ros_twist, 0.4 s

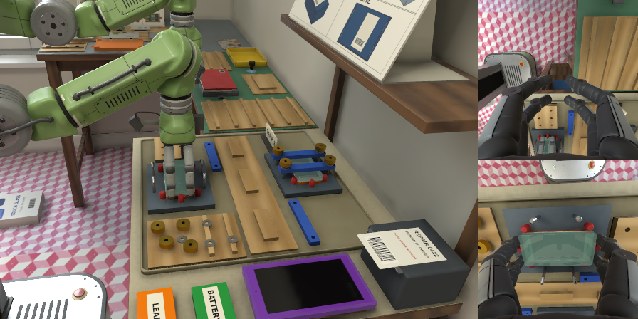R 456 -109 39, 0 -1 -100, 1 100 -1, 113, tips 18 -65 148, 18 63 147, -18 64 147, -18 -65 147. L 500 217 121, 0 0 -100, 100 -4 0, 21, tips 19 19 147, 18 -18 146, -18 -18 146, -18 18 146. Base. Camera 409 -824 512, 21 83 -52, 98 -21 5

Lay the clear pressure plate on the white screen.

right_twist: {linear: {x: 0.000, y: 0.001, z: -0.005}, angular: {x: 0.00, y: 0.00, z: 0.00}}
right_gripper: {position: 0.098}
right_thumb: {thumb_x: 0.000, thumb_y: -0.009, thumb_z: 0.000}
right_index: {index_x: 0.000, index_y: 0.015, index_z: 0.001}
right_middle: {middle_x: 0.000, middle_y: 0.015, middle_z: 0.001}
right_ring: {ring_x: 0.000, ring_y: -0.013, ring_z: 0.002}
left_twist: {linear: {x: 0.000, y: 0.000, z: 0.000}, angular: {x: 0.00, y: 0.00, z: 0.00}}
left_gripper: {position: 0.021}
left_thumb: {thumb_x: 0.000, thumb_y: 0.000, thumb_z: 0.000}
left_index: {index_x: 0.000, index_y: 0.000, index_z: 0.000}
left_middle: {middle_x: 0.000, middle_y: 0.000, middle_z: 0.000}
left_ring: {ring_x: 0.000, ring_y: 0.000, ring_z: 0.000}
cmd_vel: {linear: {x: 0.000, y: 0.000}, angular: {z: 0.000}}
